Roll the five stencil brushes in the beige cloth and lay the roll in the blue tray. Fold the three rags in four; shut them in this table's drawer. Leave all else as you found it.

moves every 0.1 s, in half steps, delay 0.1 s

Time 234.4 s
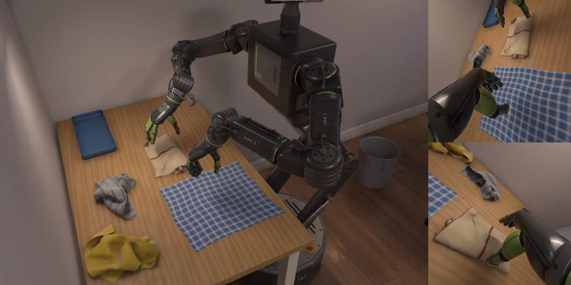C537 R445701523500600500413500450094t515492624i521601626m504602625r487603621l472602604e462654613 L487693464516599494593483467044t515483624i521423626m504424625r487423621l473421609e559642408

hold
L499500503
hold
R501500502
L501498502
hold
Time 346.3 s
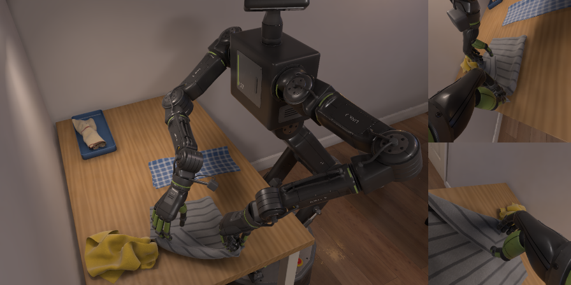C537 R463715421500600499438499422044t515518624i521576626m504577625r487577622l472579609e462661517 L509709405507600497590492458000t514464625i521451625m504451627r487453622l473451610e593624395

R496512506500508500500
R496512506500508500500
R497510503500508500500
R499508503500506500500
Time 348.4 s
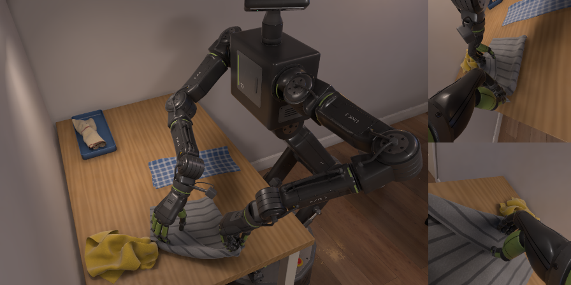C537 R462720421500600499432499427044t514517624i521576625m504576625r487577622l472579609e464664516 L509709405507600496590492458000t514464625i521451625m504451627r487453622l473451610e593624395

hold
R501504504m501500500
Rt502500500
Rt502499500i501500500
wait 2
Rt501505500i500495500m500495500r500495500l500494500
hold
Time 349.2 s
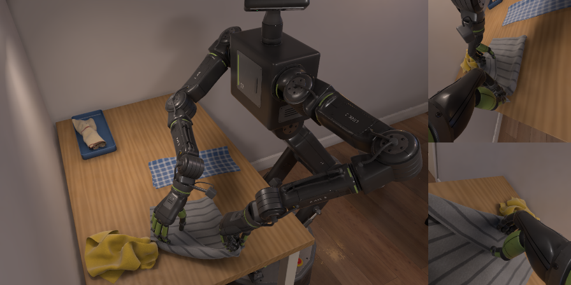C537 R462720422500600500432500427043t515518624i521576625m505576625r487576622l472578609e464664516 L509709405507600496590492458000t514464625i521451625m504451627r487453622l473451610e593624395

R501504502t500505500i500495500r500495500l500494500
R498504501t500505500i500495500m499495500r500495500l500494500
Ri500495500m499495500r500495500l500495500
R497504499t501505500i500495500r500494500l500495500
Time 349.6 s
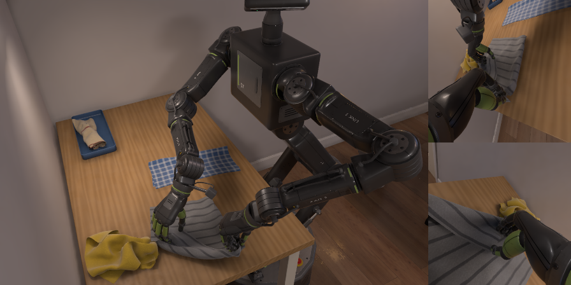C537 R462720421500600500432500427033t514521625i521570626m504569625r487569622l472569609e464664516 L509709405507600496590492458000t514464625i521451625m504451627r487453622l473451610e593624395

R496504500t501506500i500494500m500495500r500494500l500495500
R496504500i500494500m500495500r500494500l500495500
Rt500506500i500494500m500495500r500494500l500495500
R496504501t500507500i500494500m500495500r500494500l500495500
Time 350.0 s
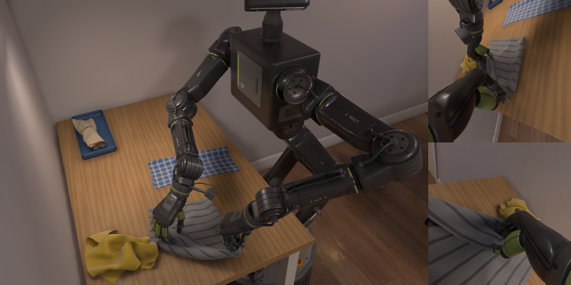C537 R461720420500600500432500427025t515524625i521564626m504564625r487562622l472564609e465663515 L509709405507600496590492458000t514464625i521451625m504451627r487453622l473451610e593624395

R496506500t500507500i500494500m500495500r500494500l501495500
R496504500t500508499i500493499m500495500r500494500l501495500
R496504501t501509499i500493499m500495500r500494500l500495500
R496506500t501509499i500494499m500495500r500494500l500495500
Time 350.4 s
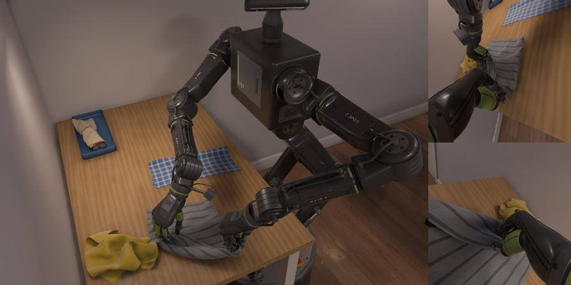C537 R461720420500600500432500427014t514529625i521558626m504558625r487555622l473558609e465663515 L509709405507600496590492458000t514464625i521451625m504451627r487453622l473451610e593624395

R496504500t501503499i500495500m500495500r500494500l500495500
R496504501i499494500m500494500r500494499l500495500
R494504500500500500500i499494500m500494500l500495500
Ri500494499m500494500l500496500
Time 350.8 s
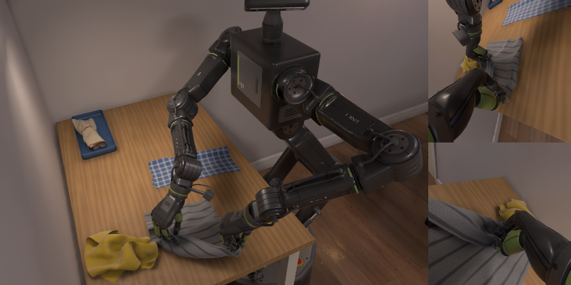C537 R460720419500600500432500427005t515531624i521552626m504552626r487548622l472552609e465663514 L509709405507600496590492458000t514464625i521451625m504451627r487453622l473451610e593624395

R496504501t500504499i500498499m500499499
R496504501t501509498i500496499m501500499
R496504500t501514497i499495498m501499499
hold
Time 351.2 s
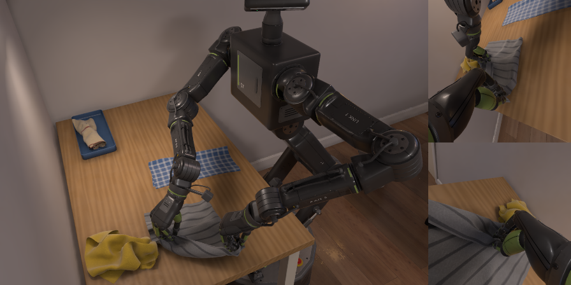C537 R459720418500600500432500427001t515533624i521548625m504549625r487547621l472549609e466663513 L509709405507600496590492458000t514464625i521451625m504451627r487453622l473451610e593624395

R496504501
hold
hold
R497504503
Rm500497499
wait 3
Rt502516495i499492497m500496498
Rt502518494i499491496
R498502505i499490496
R498496507t502519494
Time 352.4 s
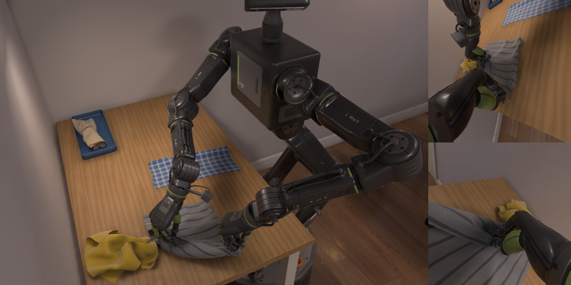C537 R459720418500600500432500427000t515534624i520549625m504549625r487547621l472549609e466662513 L509709405507600496590492458000t514464625i521451625m504451627r487453622l473451610e593624395

R498490511t502518494m500495498
R499482513
R501472514t502519494i500489496
R505464517
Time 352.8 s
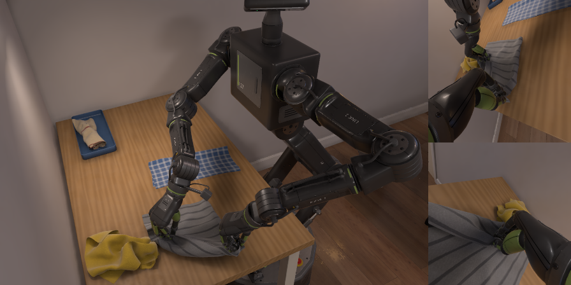C537 R459719419500600500432500427000t515535624i520549625m503548625r487547621l472549609e464662515 L509709405507600497590492458000t514464625i521451625m504451627r487453622l473451610e593624395

R504460520
R504458520t502519493i498489495m501494497e476476509
R502460521e472466506
R503464518e479472506
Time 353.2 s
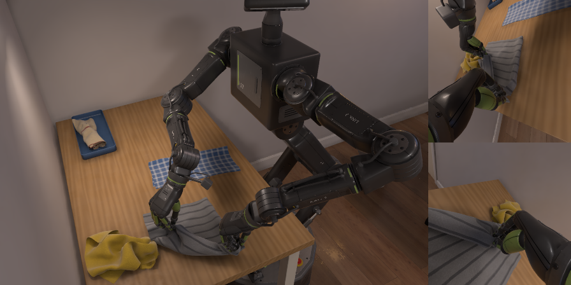C537 R459710423500600500432500427000t515536624i523549625m503549626r487547621l472549609e458658518 L509709405507600497590492458000t514464625i521451625m504451627r487453622l473451610e593624395

R501478514e490488502
Re499496498
Rt502518494
hold
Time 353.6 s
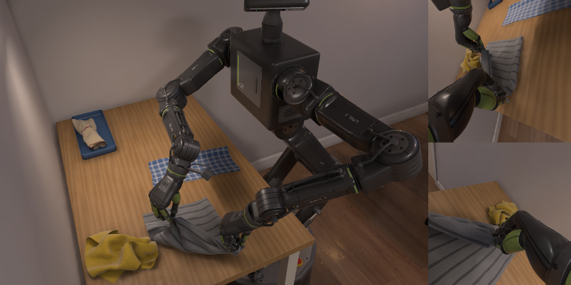C537 R460706425500600500432500427000t515536624i523549625m503549626r487547621l472549609e456656519 L509709405507600497590492458000t514464625i521451625m504451627r487453622l473451610e593624395

hold
hold
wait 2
R497498503 L497496503 B499500501
R492498507500502500500 L491496506500502500500 B498501503
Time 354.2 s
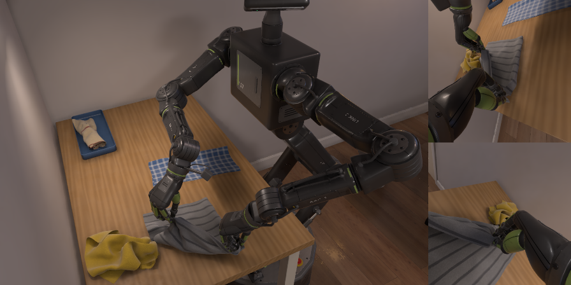C537 R460706425500600500432500427000t515536624i523549625m503549626r487547621l472549609e456656519 L509709405507600497590492458000t514464625i521451625m504451627r487453622l473451610e593624395

R487496511 L486498508 B497502505
R484496513500504500500 L480498508500502500500 B497503507
R476498516 L473498508500504500500 B495504509
R471498518500504500500 L469498510500504500500 B494505511
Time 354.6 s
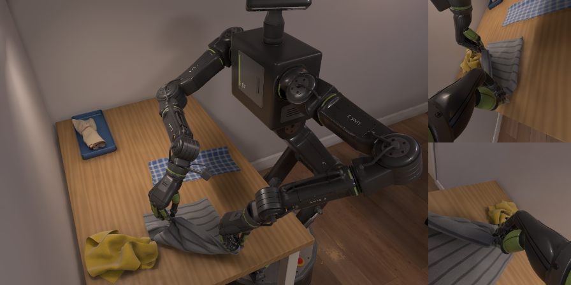C537 R459706426500600500431500427000t515536624i523549625m503549626r487547621l472549609e457656519 L508709405507600497590492458000t514464625i521451625m504451627r487453622l473451610e594626394

R468496521500506500500 L465498514501504502500 B493505513
R465496525498506501500 L459496516498506501500 B492505515
R458498529498506501500 L453496516498506501500 B491506516
R454498531500506500500 L450496515500508500500 B490507517
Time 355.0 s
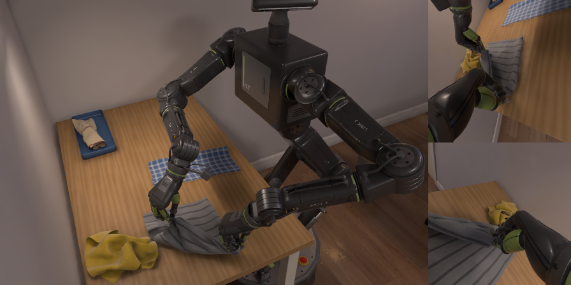C537 R459706425500600500432500427000t515536624i523549625m503549626r487547621l472549609e457656520 L508709405507600497590492458000t514464625i521451625m504451627r487453622l473451610e596631393

R451498530500508500500e479492523 L446498517500508500500 B490507519
R450496532500508500500 L443498518500508500500 B489508520
R445496536500508500500 L440498521500508500500e444528488 B488508521
R444498537500510500500 L437496520498508501500 B488509522
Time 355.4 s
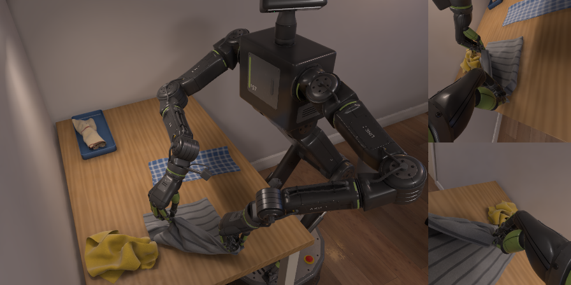C537 R459706426500600500432500427000t515536624i523549625m503549626r487547621l472549609e457656520 L508709405507600497590492458000t514464625i521451625m504451627r487453622l473451610e598639392

R442496538500510500500 L435496521498508501500 B487509523
R440498539500510500500 L431498522501510502500 B487509524
R438498539500510500500 L430498523501510502500 B487509524
R438498539500510500500 L430496525498510501500 B487509524
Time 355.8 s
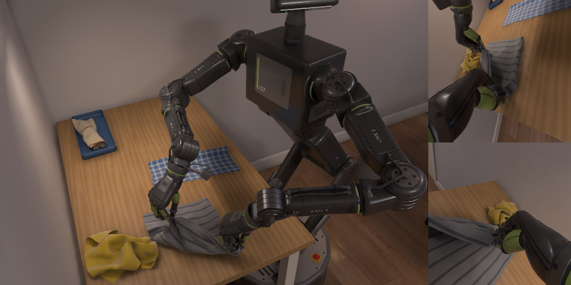C537 R459706426500600500431500427000t515536624i523549625m503549626r487547621l472549609e460655520 L508709405507600497590493458000t514464625i521451625m504451627r487453622l473451610e600646393

R436498540500510500500 L430496523498510501500 B486509524
R437498542501508502500e477490535 L431498522500510500500 B486509525
R439496541501508502500 L432496524500508500500 B487509525
R440496539500510500500 L432498524500508500500t502487496 B487509524
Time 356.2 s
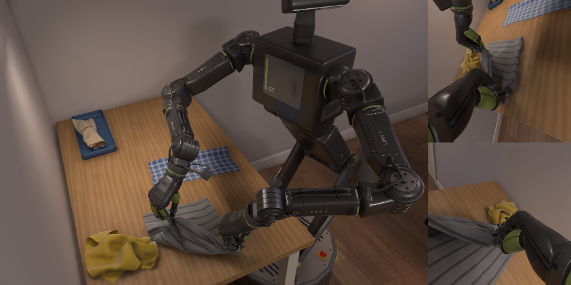C537 R459706426500600500432500427000t515536624i523549625m503549626r487547621l472549609e462654521 L509709405507600497590492458000t514464625i521451625m504451627r487453622l473451610e601651395

R439498537500510500500 L433498520501510502500t502488497 B487509523
R442498538500510500500 L435498521501510502500e431504505 B487509522
R444498537500508500500 L438496522498508501500t502486496m500505497 B488509522
R447498534500508500500 L442496521498508501500t502487496 B489508521
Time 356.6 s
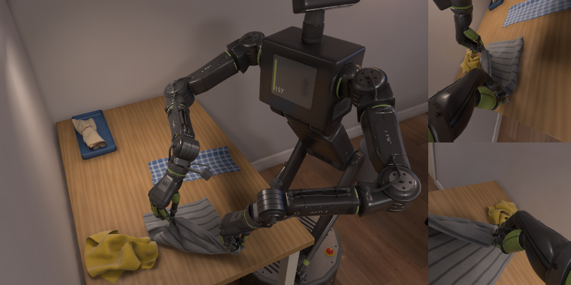C537 R459706426500600500431500427000t515536624i523549625m503549626r487547621l472549609e464654521 L508709405507600497590493458000t514463625i521451625m504451627r487453622l473451610e601652398

R450498532500508500500 L445498517500508500500t502488497i500506498 B489507519
R453498529500508500500 L448498516500506500500 B490507518
R457498528498506501500e487492522 L452496519500506500500 B491507517
R463496525498506501500 L458496514498506501500 B492506515
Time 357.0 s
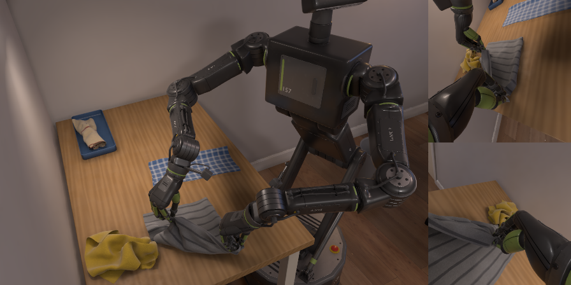C537 R459707426500600500432500427000t515536624i523549625m503549626r487547621l472549609e467653521 L509709405507600497590492458000t514463625i522451625m504451626r487453622l473451610e601653403

R468496521500506500500 L464498512499506503500t502488496 B493505513
R471498520 L468498512 B494504512
R474498517500504500500 L472498511500504500500 B494504510
R480498514 L478498509 B495503508
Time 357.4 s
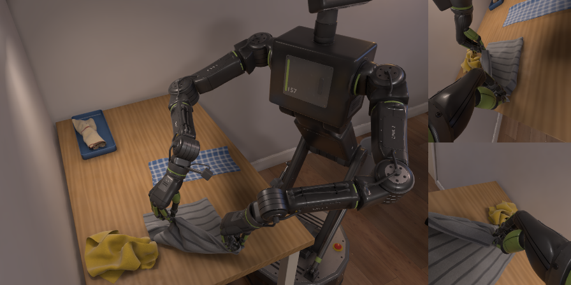C537 R459706426500600500432500427000t515536624i523549625m503549626r487547621l472549609e468652521 L509709405507600497590493458000t514463625i522451625m504451626r487453622l473451610e601653406

R487498511500502500500 L485498506500502500500m501504498 B497502506
R492498507 L491498504 B498502504
hold
L499496503
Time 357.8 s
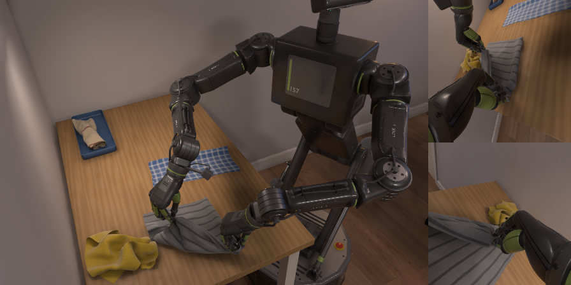C537 R460706426500600500432500427000t515536624i523549625m503549626r487547621l472549609e469652521 L509709405507600497591492458000t514463625i522451625m504451626r487453622l473451610e600653407

R501496502 L501496502
hold
hold
hold
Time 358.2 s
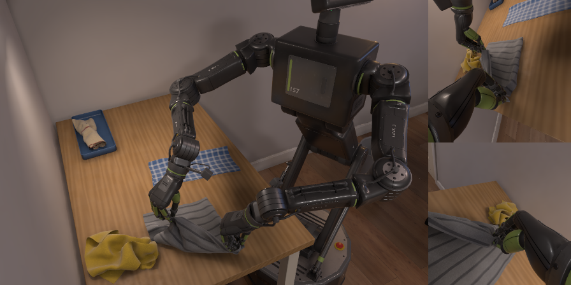C537 R460706426500600500432500427000t515536624i523549625m503549626r487547621l472549609e469652521 L509709405507600497591492458000t514463625i522451625m504451626r487453622l473451610e600653407

hold
hold
R503486503500496500500 L506484509501502502500
R505472502498490501500 L510470515501504504500
R506460504497486503500 L517458521501506504500
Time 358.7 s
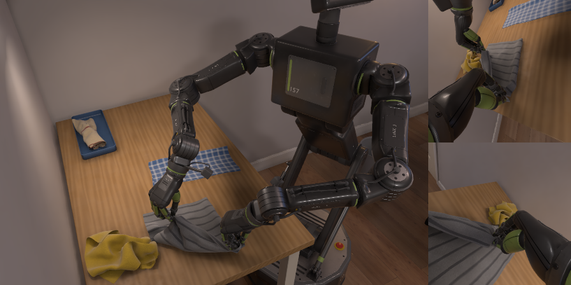C537 R460704426500600500435500424000t515536624i523549625m503549626r487547621l472549609e468651522 L509706407505600497590494457000t514463625i522451625m504451626r487453622l473451610e602653406

R508454505497486503500 L520452524501508504500
R508448505496484501500 L520446529502510506500
R510446505496480501500 L522444530505510507500
R510444505497480503500 L523442532505510507500
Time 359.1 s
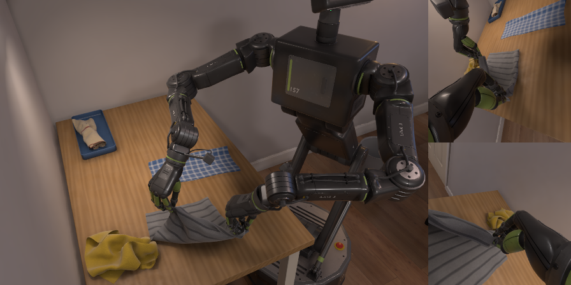C537 R461695426498600497443497418000t515536624i523549625m503549626r487547621l472549609e467648525 L513697411502600498588497452000t514463625i522451625m504451626r487453622l473451610e606651405

R510444505495480504500 L522442530505510507500t502487496i499507497
R510448505494482502500 L522446530505512507500t501488497
R508452505494482502500e491476514 L521450531505510507500t502487496e517484493
R510452505494482502500 L521452531505510507500t501488497
